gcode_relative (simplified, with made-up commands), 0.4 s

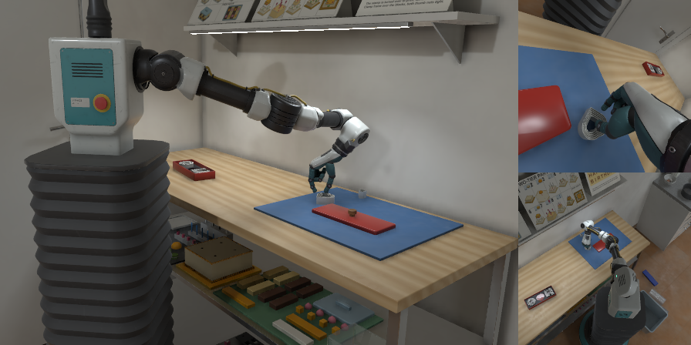R 252 -625 55, 1 0 -100, 8 100 0, 11, tips 15 28 124, 15 65 126, 6 43 74, -10 40 66, -21 39 60. Base. Camera -1308 -559 500, 97 9 -25, 9 -100 1

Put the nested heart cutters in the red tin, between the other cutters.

G91 G1 X0.5 Y0.5 Z-0.2 A0.3 B-0.2 C0.2 S10.9
